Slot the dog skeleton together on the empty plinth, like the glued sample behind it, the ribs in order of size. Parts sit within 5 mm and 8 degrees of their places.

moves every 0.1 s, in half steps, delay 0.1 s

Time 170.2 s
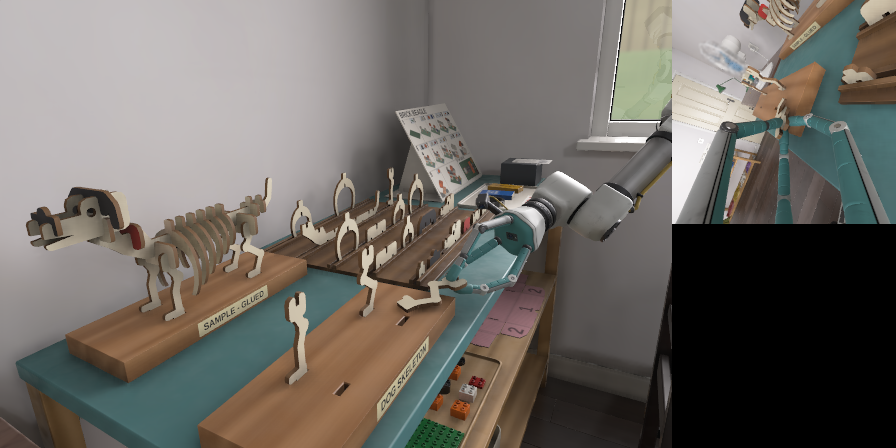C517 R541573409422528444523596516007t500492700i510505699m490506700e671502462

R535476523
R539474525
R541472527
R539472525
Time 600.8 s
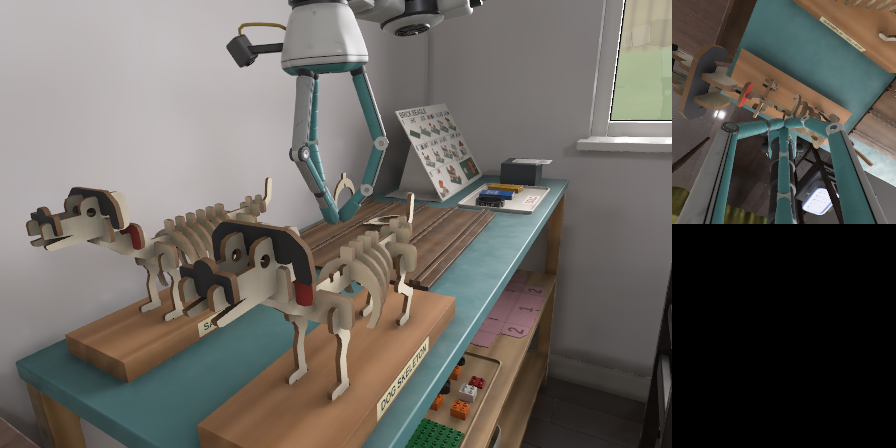C517 R498533368503600500553498585001t500493700i506504700m494504699e531466449

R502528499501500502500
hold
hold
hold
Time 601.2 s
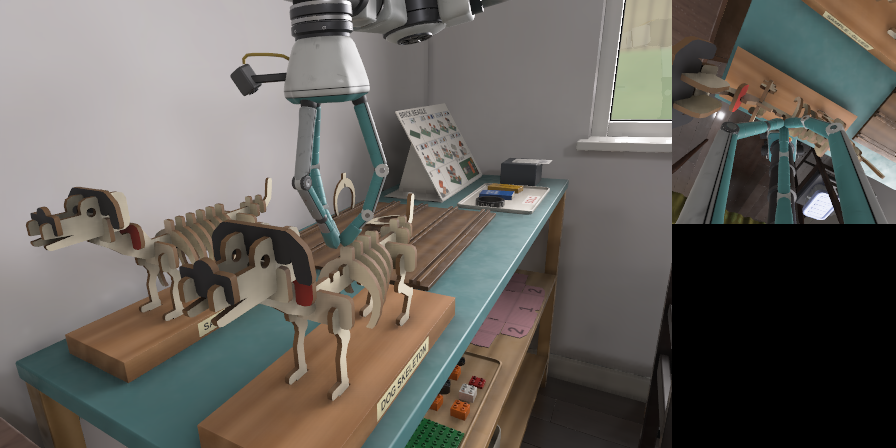C517 R498539368502600501553498585001t500493700i506504700m494504699e531469449

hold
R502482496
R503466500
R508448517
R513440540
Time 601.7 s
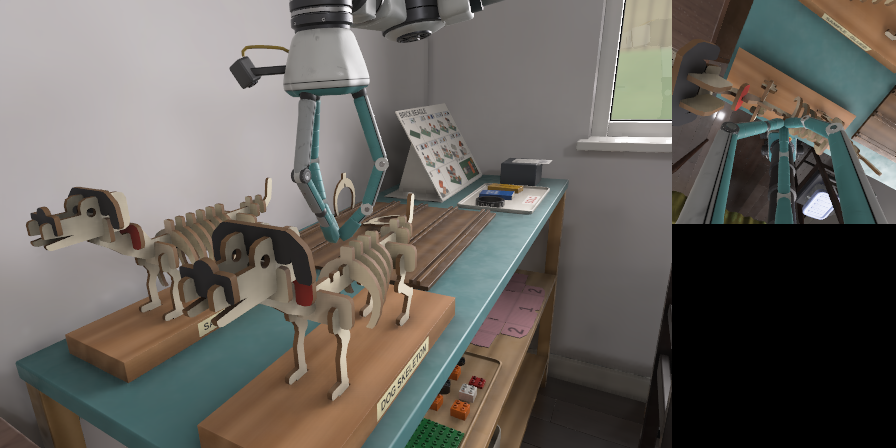C517 R498536368502600501553499585001t500493700i506504700m494504699e531468449

R517442562
R520452576
R521462577
R519470568
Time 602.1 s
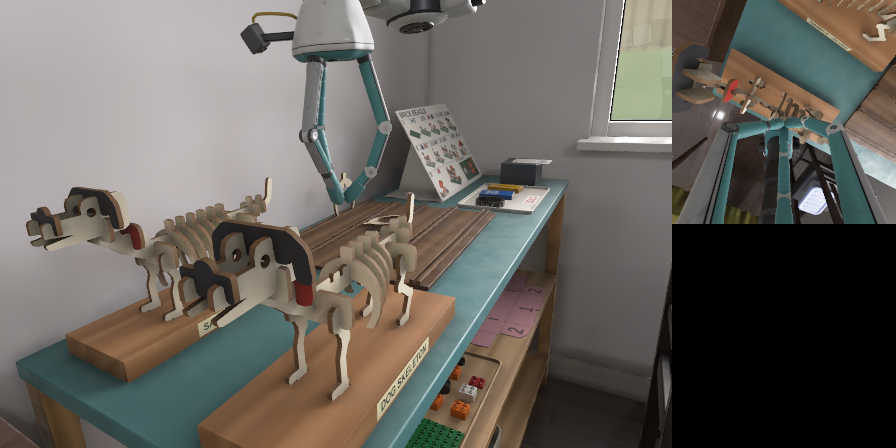C517 R500528378502600500553499585001t500493700i506504700m494504699e534464457

R515480546
R508488524
hold
R502496499
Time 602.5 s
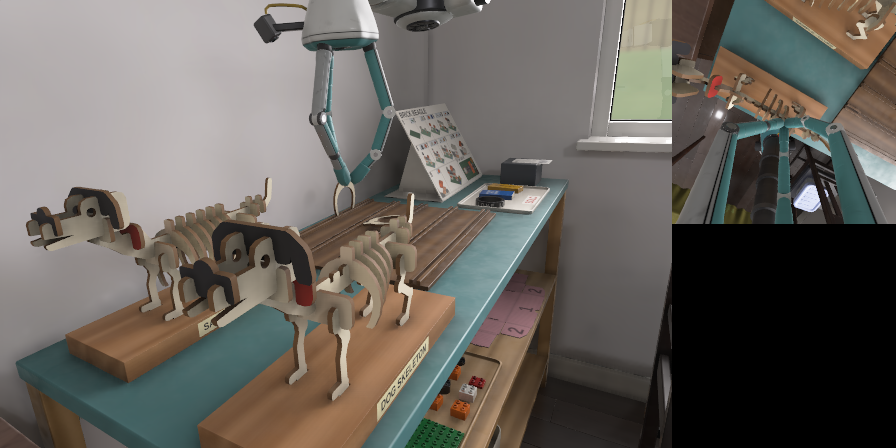C517 R502525386502600500553499585001t500493700i506504700m494504699e539463464

hold
hold
Rt500496501i504502501m497502501
Rt500474506i522513506m478512506
Rt500444507i550529507m451528507
